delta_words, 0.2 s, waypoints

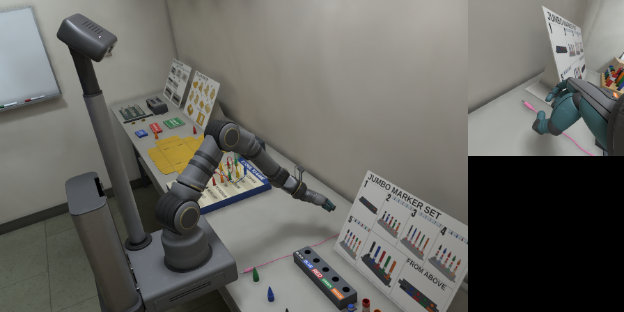R 214 878 1240, 48 82 32, 61 -5 -79, 13, tips 14 21 91, 14 57 91, 6 36 63. Base. Camera 981, -6 45 89, 99 14 0

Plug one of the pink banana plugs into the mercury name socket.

R right 34 down 32 near 20 tipaway 1 cw 14 tipleft 3t500499499i500500500m500501499 B500500500
